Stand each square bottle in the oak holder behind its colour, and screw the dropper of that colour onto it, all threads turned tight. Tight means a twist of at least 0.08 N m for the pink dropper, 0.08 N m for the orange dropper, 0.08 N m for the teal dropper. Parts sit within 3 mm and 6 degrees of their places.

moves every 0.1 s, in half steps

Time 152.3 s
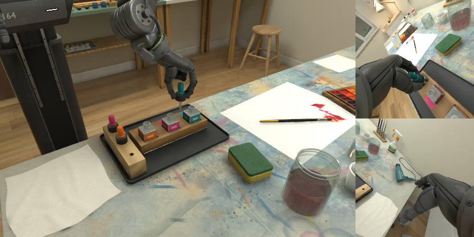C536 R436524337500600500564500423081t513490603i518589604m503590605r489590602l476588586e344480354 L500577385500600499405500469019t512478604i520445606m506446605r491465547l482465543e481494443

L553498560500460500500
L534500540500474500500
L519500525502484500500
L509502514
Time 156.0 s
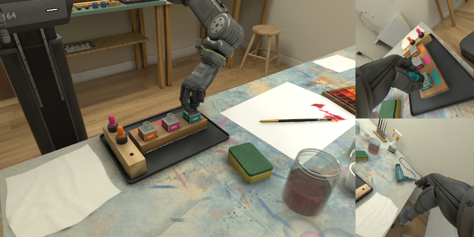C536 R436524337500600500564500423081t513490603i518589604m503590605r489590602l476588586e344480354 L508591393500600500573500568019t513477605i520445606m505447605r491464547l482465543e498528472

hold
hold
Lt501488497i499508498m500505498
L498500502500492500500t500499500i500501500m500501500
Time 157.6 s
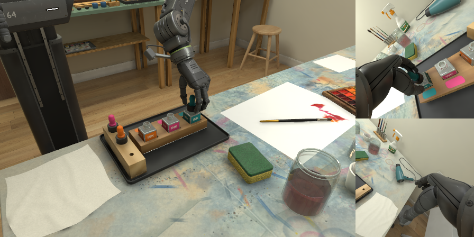C536 R436524337500600500564500423081t513490603i518589604m503590605r489590602l476588586e344480354 L507590393498600501426498567037t513485605i520436605m505436605r492466553l482467549e500521480

L500498498500350496500e472470369
Re502502500 L498498498502350496500r500500502e453436348
L500500502504350498500e432420337
L500496502502362496500e421422350
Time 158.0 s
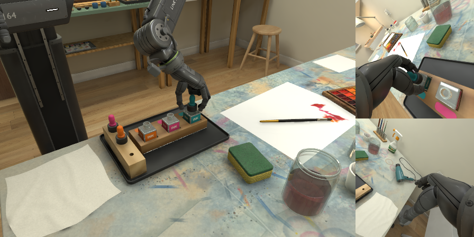C536 R436524337500600500564500423081t513490603i518589604m503590605r489590602l476588586e344480354 L507591393498600500400498491037t513485605i520436605m505436605r492466555l482467550e494513459

L502490502502404496500
L502488500500448496500e461474442
hold
hold
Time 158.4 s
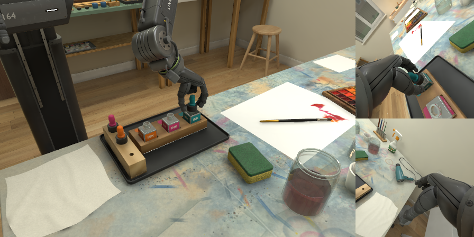C536 R436524337500600500564500423081t513490603i518589604m503590605r489590602l476588586e344480354 L507590393500600499413500451037t513485605i520436605m505436605r492466556l482467550e487506446

hold
Lt500498500m500501500
Lt500492500i500506500m500507500e494496490
Lt500487500i500511500m500512500
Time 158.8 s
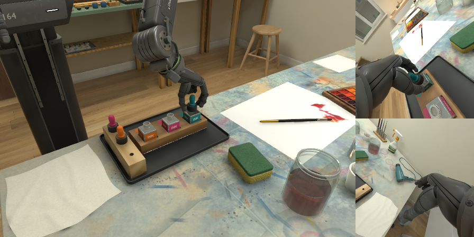C536 R436524337500600500564500423081t513490603i518589604m503590605r489590602l476588586e344480354 L507590393500600500413500450033t513483605i520437605m505438605r492466556l482467550e486506446

L498498502500508500500i500511500m500511500
L500498502500546500500t500497500i500505500m500503500
L500498504500590500500t500494498i500501499m500503498
L498498504500626500500t501485495i499504498m500507496r500500498l500500499e548488588
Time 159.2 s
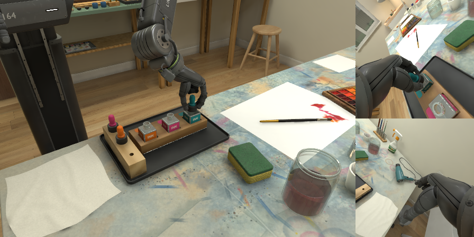C536 R436524337500600501564500423081t513490603i518589604m503590605r489590602l476588586e344480354 L507590393500600500405500469022t513478605i520445605m505444606r492466556l482467550e488503448

L496498504500642500500t502477492i499508498m500510496l501500498e564522623
L494498502500648500500t502477492i499509498m500511496r500500497e567556645
L498498502498648500500i498510497l501500498e555562646
L500496504498648500500t501479493m500512495r500500498l500500498e538556630
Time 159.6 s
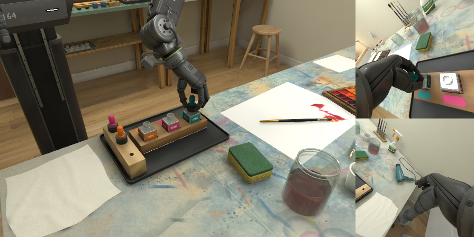C536 R436524337500600500564500423081t513490603i518589604m503590605r489590602l476588586e344480354 L507590393499600501412498547019t513476604i520444605m505444606r492466553l483467548e498508469

L500498504498646500500r500500498l500500498
L500498504498630500500
L502498502496610500500i499510497r500500498l500500498
L502496500496594500500e500502508
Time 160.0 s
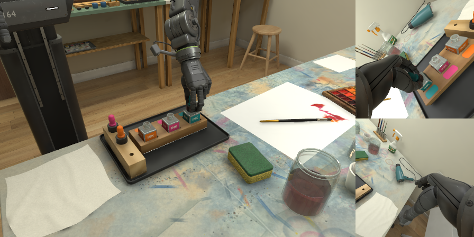C536 R436524337500600500564500423081t513490603i518589604m503590605r489590602l476588586e344480354 L507591393499600502468498595019t513476605i520444605m505444605r492466551l482467546e500510481

L502496498496590500500r500500498l500499498e505548516
L502496498496594500500e503586512
L500498502498602500500
L500500502498616502500r500499499l500499499
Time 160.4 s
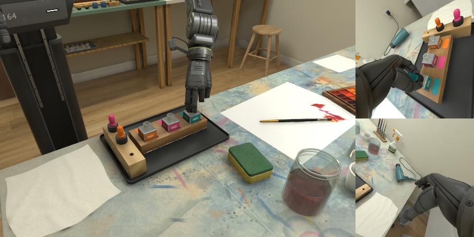C536 R436524337500600500564500423081t513490603i518589604m503590605r489590602l476588586e344481354 L508591393500600502519498598019t513476605i520444605m505444605r492466549l482466544e500519483

L498500502498628502500
L496500500496608504500
L494500500496570502500
Lr500499499
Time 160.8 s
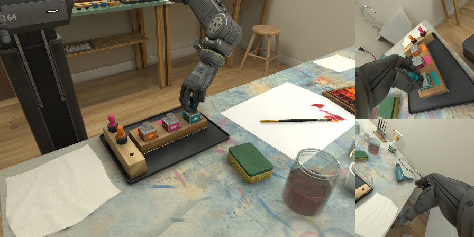C536 R436524337500600500564500423081t513490603i518589604m503590605r489590602l476588586e344481354 L508591393499600501571500571019t513476605i520444605m505444605r492465548l482465543e498528473

hold
hold
L498498502500500500500
hold
Lt500486496i499506499m500507498
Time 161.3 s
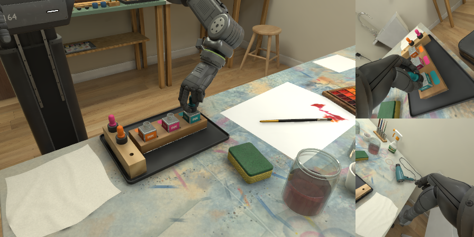C536 R436524337500600500564500423081t513490603i518589604m503590605r489590602l476588586e344481354 L507591393500600500574500567019t513476605i520444605m505444605r492464547l482465543e498528472

Lt500497499i500502499m500502499
L498498500500486500500t500501500i500499500m500499500
L498498500500444498500t500501500i500498500m500499500
L500498502502404498500t500501500i500498500m500498500e513466567
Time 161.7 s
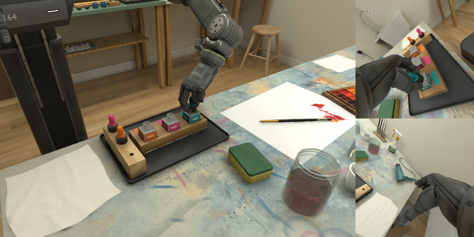C536 R436524337500600500564500423081t513490603i518589604m503590605r489590602l476588586e344481354 L507591393500600501568500574023t513478605i520443605m505443606r492464547l482465543e499528474

L498496502500384498500t500502500i500497500m500498500
L496494502498382500500t500508500i500493500m500494500r500500501l500500501
L494494500496388500500t500507500m500494500r500502503l501502502
Re504504500 L492494500496394502500m500496500r500501505l500502504e503460514
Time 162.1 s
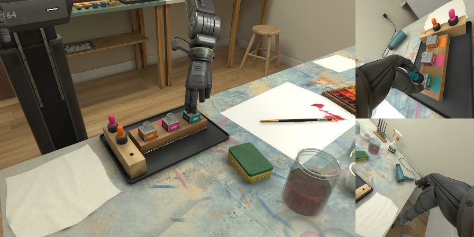C536 R436524337500600500564500423081t513490603i518589604m503590605r489590602l476588586e344480354 L508591393501600502510498600034t513484605i520436605m505437606r492465548l482466544e501519484

Re506504500 L494494500496398502500t500501500i499500500r500501503l500501503e500496508
L496496500496388500500r500500502
L500496498496372498500i500501500r500500502l500500501
L502494496496358496500l500500501e493524446
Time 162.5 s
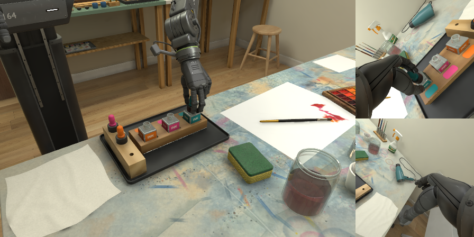C536 R436524337500600500564500423081t513490603i518589604m503590605r489590602l476588586e344480354 L507591394498600502451497587036t513485605i520436605m505436606r492466552l482467547e501520484

L502494496496352496500r500500502l500500501e488510414
L500496496498350496500r500500503l501500503e478488383
Re500500500 L498500498502350496500e465458361
Re504500500 L498500500504350498500e444426340
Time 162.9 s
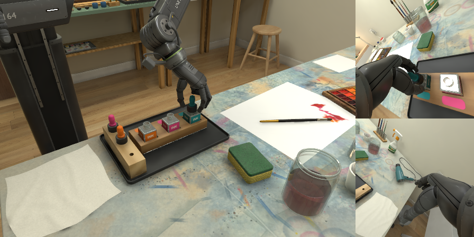C536 R436524337500600500564500423081t513490603i518589604m503590605r489590602l476588586e344480354 L507591393498600499403498523036t513485605i520436605m505436606r492466555l482467550e498519469

L500500502504350496500e422414332
L502494502502378496500e425430363
L504488500502422494500
hold
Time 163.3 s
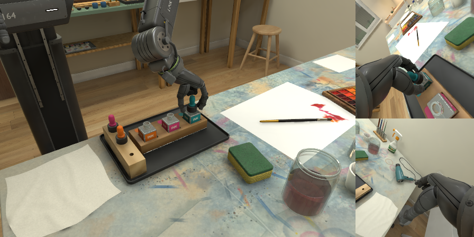C536 R436524337500600500564500423081t513490603i518589604m503590605r489590602l476588586e344480354 L507592393499600500409499459036t513485605i520436605m505436606r492466556l482467550e488507447

L500494502
hold
hold
Lt500496500i500503500m500504500e496498496
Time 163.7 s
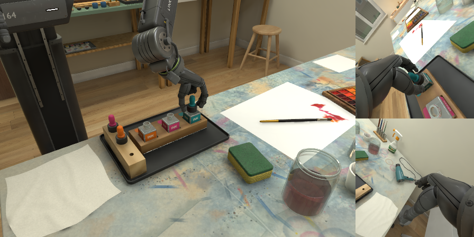C536 R436524337500600500564500423081t513490603i518589604m503590605r489590602l476588586e344480354 L507591393500600500413500450036t513485605i520436605m505436606r492466556l482467550e487507446

Lt500490500i500509500m500510500
Lt500488500i500512500m500513500e492492490
L500498502500508500500t500496499i500502500m500502499
L500498502498546500500t501490497i499503499m500503498r500500498l500500499
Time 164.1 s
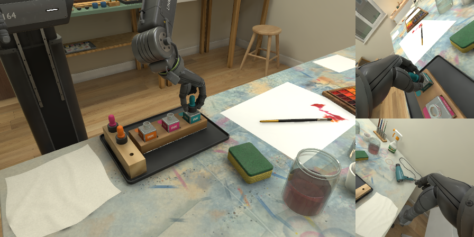C536 R436524337500600500564500423081t513490603i518589604m503590605r489590602l476588586e344480354 L507591393500600500413500451022t513478605i521444606m505444606r492466556l482467550e486505445

L500498502500592500500t502482494i498506498m500507496l500500498
L498498504500626502500t502479493i498510497m500510496r500500497e550488592
L496498504500642502500t501481493l500500498e564520621
L496498504500646502500i499511496m500510496r500500498l501500498e569556649
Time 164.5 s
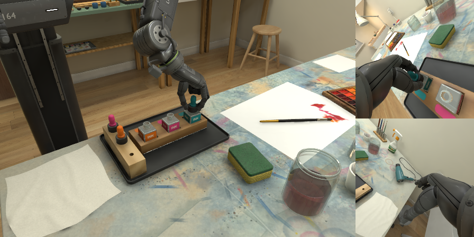C536 R435524337500600501564500423081t513490603i518589604m503590605r489590602l476588586e344480354 L507591393499600501400499507019t514475604i520443605m505444605r492466553l482467548e492503457

L498496502498648500500i499511497r500500498e555560646
L500496504498648498500t500481494r500500498l500500498e538554630
L500498504498646500500
L500496504496630500500r499500498l500500498
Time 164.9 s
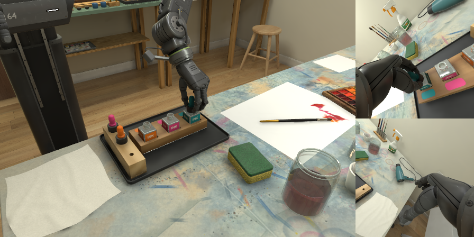C536 R436524337500600500564500423081t513490603i518589604m503590605r489590602l476588586e344480354 L507591393499600502438498578019t514476604i520443605m505444605r492466551l482467546e500511478

L500496502496610500500
L502496500496594500500t500481493r500500498l500499498e501500512
L502496498496590500500e505550518
L502496498496594500500
